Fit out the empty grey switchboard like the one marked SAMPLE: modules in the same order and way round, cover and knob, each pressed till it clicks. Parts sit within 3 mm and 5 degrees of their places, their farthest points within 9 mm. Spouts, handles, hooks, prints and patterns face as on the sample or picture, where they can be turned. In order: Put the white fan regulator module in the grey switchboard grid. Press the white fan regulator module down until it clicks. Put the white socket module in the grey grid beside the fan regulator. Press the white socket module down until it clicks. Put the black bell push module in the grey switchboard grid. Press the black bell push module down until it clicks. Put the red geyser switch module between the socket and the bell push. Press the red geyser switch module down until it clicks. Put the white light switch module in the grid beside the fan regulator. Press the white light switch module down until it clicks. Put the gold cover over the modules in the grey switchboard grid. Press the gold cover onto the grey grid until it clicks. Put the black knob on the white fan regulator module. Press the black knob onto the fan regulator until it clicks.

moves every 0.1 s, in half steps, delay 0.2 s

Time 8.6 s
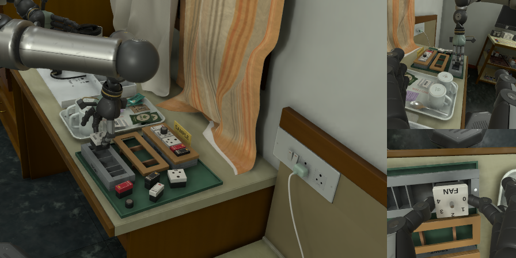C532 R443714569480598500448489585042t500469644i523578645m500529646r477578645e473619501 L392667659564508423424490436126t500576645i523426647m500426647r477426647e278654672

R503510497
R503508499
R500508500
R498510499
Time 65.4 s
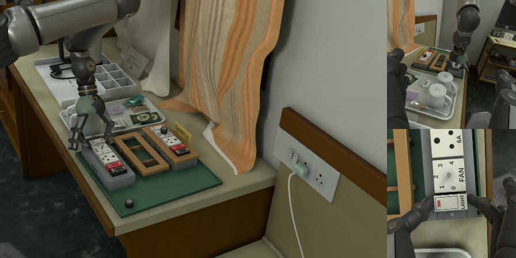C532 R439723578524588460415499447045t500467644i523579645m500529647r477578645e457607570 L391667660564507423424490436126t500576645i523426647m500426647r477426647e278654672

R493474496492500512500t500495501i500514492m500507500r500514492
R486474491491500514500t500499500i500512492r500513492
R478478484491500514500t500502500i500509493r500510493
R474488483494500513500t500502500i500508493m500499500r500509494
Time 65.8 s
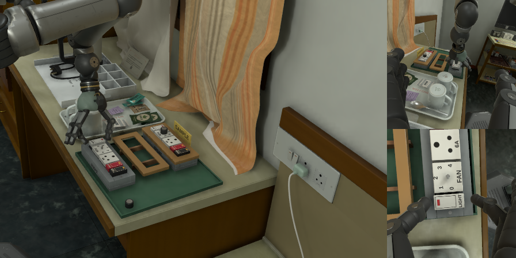C532 R438720578518588456416491447060t500459644i523590639m500537646r477589639e458605568 L391667660564507423424490436126t500576645i523426647m500426647r477426647e278654672

R475496486495500509500i500507494m500499500r500507495
R481506487i500507494
R492512493t500502500i500504496
R497516495t500503500i500502498r500501499e497508508
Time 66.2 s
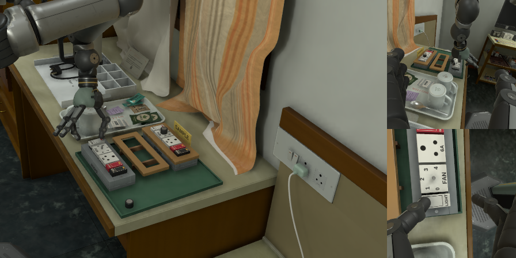C532 R433717575511587451417481448060t500460645i523598633m500537646r477601631e459604567 L391667660564507423424490436126t500576645i523426647m500426647r477426647e278654672

R497518495499500504500
R497522495t500502501
R496526492
R499522496
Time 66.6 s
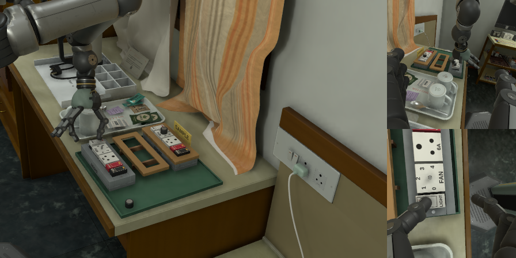C532 R433718575511587451417482448059t500461644i523602630m500537646r477601631e459604568 L391667660564507423424490436126t500576645i523426647m500426647r477426647e278654672

R497526495t500499502
R496526494
Rt500496502
R494516492t500494503
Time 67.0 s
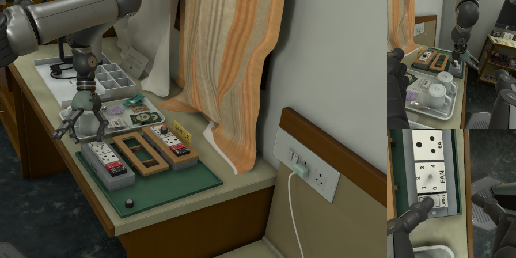C532 R433720575512587452416483448054t500465644i523602629m500537646r477601631e458606569 L391667659564507423424490436126t500576645i523426647m500426647r477426647e278654672

R494508492
R494498492t500493503
R496488492
R499484496t500495501
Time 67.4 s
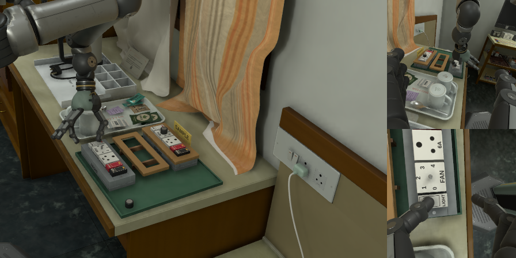C532 R433719575512587452416483448055t500464645i523602629m500537646r477601631e459605568 L391667660564507423424490436126t500576645i523426647m500426647r477426647e278654672

R499484497t500499499
R499490497t500502498
hold
hold
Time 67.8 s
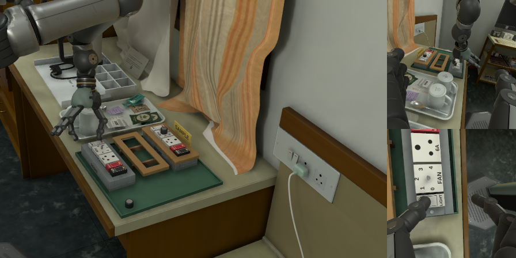C532 R432716574510587451417480448061t500459646i523602629m500537646r477601631e459604567 L391667660564508423424490436126t500576645i523426647m500426647r477426647e278654672

hold
hold
Rt500495502i500496503m500505502r500498502
Rt500482504i500487510m500517503r500490508
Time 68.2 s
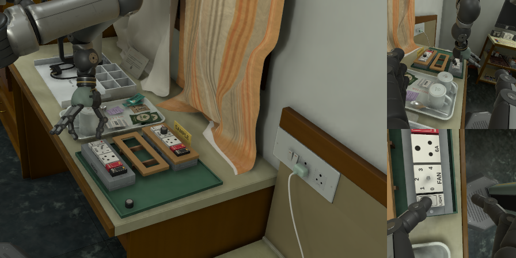C532 R432716574509586451417479448058t500461645i523602629m500537646r477601631e459603567 L391667660564508423424490436126t500576645i523426647m500426647r477426647e278654672

Rt500474503i500478514m500524502r500483512
Rt500471499i500476513m500530498r500477513
Ri500483509m500522497r500482509
Rt500486497r500488505
Rt500491498r500495502
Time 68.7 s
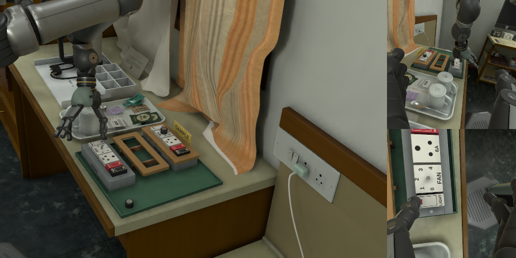C532 R432716574509586451417479448104t500439648i523583642m500561649r477586642e459603567 L391667660564507423424490436126t500576645i523426647m500426647r477426647e278654672

Rt500495499i500498501
R501498498t500500499i500497500m500498500r500498500
R506494500503500497500t500505499i500494500m500495500r500494500
R516488503508498494500t500508499i500492500m500491500r500492500
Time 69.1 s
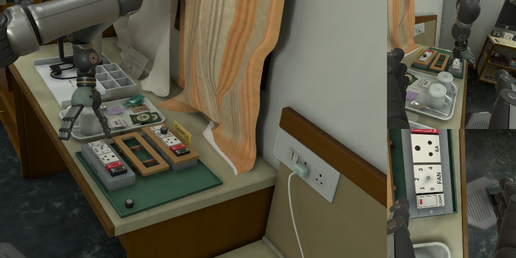C532 R432716574509586451417479448126t500425646i523575646m500573647r477574647e459603567 L391667660564507423424490436126t500576645i523426647m500426647r477426647e278654672

R540478513519498487500t500510499i500490500m500490500r500490500
R563472525530498478500t500510500i500490500m500490500r500490500e511458459
R586476534538498473500t500508500i500495500m500496500r500495500e514460450
R599486539544498470500t500506500i500496500m500496500r500496500e521476442
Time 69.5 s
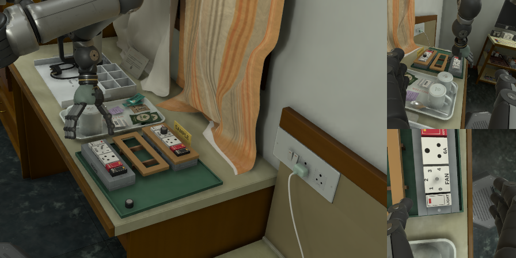C532 R437713576514589457417487446114t500433645i523565647m500564647r477565647e461600563 L391667660564507423424490436126t500576645i523426647m500426647r477426647e278654672

R603498540545498471500t500501500i500500499m500500499r500500499e523492444
R603506540544498470500t500504502i500495501m500494501r500495501e526508446
R592518539538498475500t500497500i500499500m500499500r500499500e533542444
R578526532532498479500t500501499i500498500m500499500r500498500e536570440
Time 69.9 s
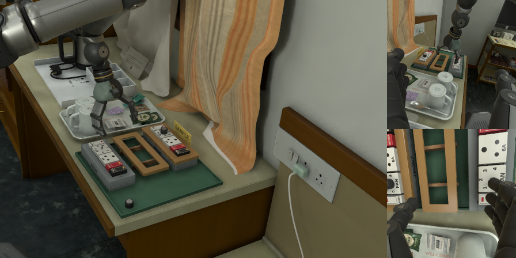C532 R458710586534593486419522446100t500440645i523559647m500558647r477559647e465594551 L391667660564508423424490436126t500576645i523426647m500426647r477426647e278654672

R551522517521498486500t500505500i500497500m500497500r500497500e529564451
R525514506511498493500t500519501i500491501m500490501r500491501e515540473
R508506501506500496500t500501500i500500499m500501500r500500499
R502502501t500497499i500502500m500503500r500502500
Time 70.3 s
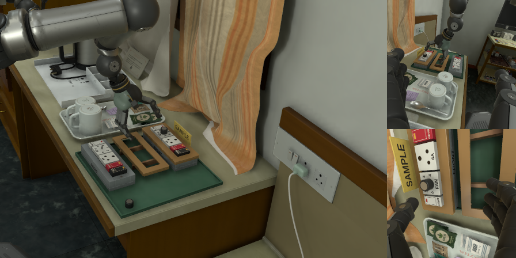C532 R474714593547588506424544453099t500440646i523557647m500557647r477557647e471604539 L391667660564508423424490436126t500576645i523426647m500426647r477426647e278654672

R498500499m500505499r500504499
Ri500502500
hold
hold
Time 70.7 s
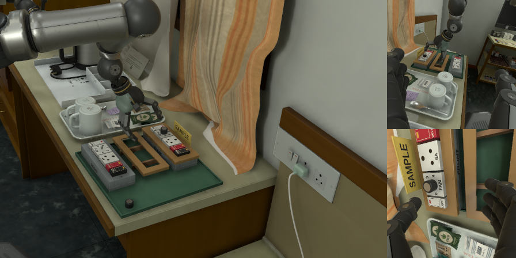C532 R476715594549587510425548454094t500444646i523556647m500556647r477556647e472606538 L391667660564508423424490436126t500576645i523426647m500426647r477426647e278654672

R498500499
R496500499
hold
hold
hold
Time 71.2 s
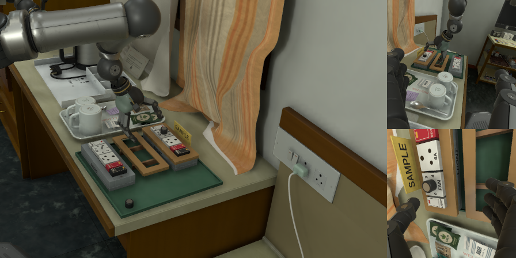C532 R475715594549587510425547454096t500442645i523556647m500556647r477556646e472607538 L391667659564508423424490436126t500576645i523426647m500426647r477426647e278654672

R498500499
R498504499
R500512500500498500500
R500520500e504528499
R497524501e504534499
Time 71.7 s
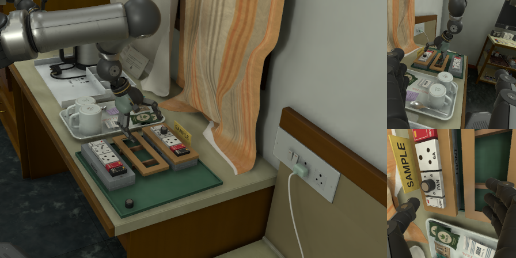C532 R475716594549587510425547454096t500442645i523556647m500556647r477556646e472607539 L391667659564508423424490436126t500576645i523426647m500426647r477426647e278654672

R497520503e503528499
R496512507e499516508
R491504510
R487500515500498500500
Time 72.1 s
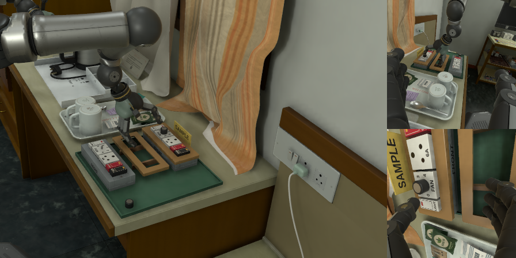C532 R475721595549587510425547453096t500442645i523556647m500556647r477556646e473613538 L392667659564508423424490436126t500576645i523426647m500426647r477426647e278654672

R489500515
R489498515
R489498515
R489498515
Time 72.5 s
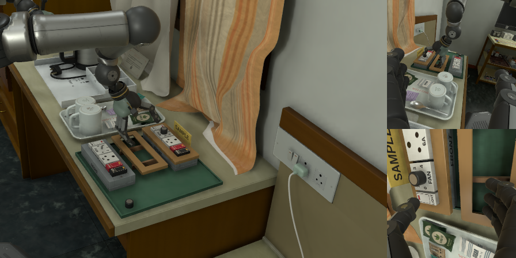C532 R473722598549587510426547452096t500442645i523556647m500556647r477556646e472614542 L391667659564508423424490436126t500576645i523426647m500426647r477426647e278654672

R489498515
R489498515
R490500511
R493500508
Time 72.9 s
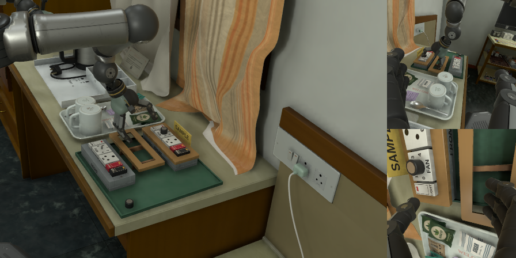C532 R471722602548587510426547452096t500442645i523556647m500556647r477556646e471614546 L391667659564508423424490436126t500576645i523426647m500426647r477426647e278654672

R497498503
hold
hold
R499496497
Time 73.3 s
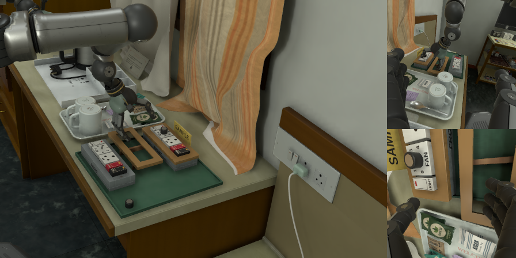C532 R469722604548587510426547452096t500442645i523556647m500556647r477556646e470614549 L391667660564508423424490436126t500576645i523426647m500426647r477426647e278654672

R499492497
R501484496
R499480496499500502500
R493482496499500510500
R486486498496500518500
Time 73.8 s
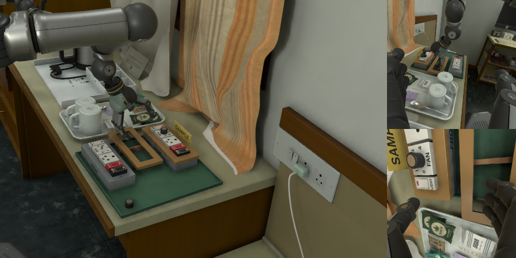C532 R469720604549587511426547452096t500442645i523556647m500556647r477556646e470613548 L391667660564508423424490436126t500576645i523426647m500426647r477426647e278654672

R478492497494498525500
R472498497493496534500
R472506497492496537500
R472512497492496537500
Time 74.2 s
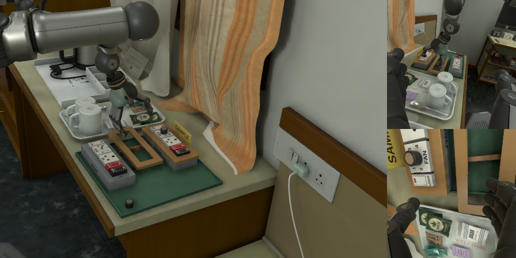C532 R466717603537592508421536451096t500442645i523556647m500556647r477556646e471611544 L391667659564508423424490436126t500576645i523426647m500426647r477426647e278654672

R472516497493496535500
R473518499494498532500e503512497
R480516498497498522500e499510504
R490508499498498512500
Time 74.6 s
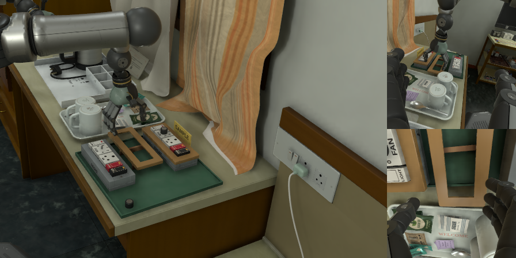C532 R459720603511599502416510447096t500442645i523556647m500556647r477556646e473613539 L391667659564508423424490436126t500576645i523426647m500426647r477426647e278654672

R494502498500500506500
R498496499
hold
hold
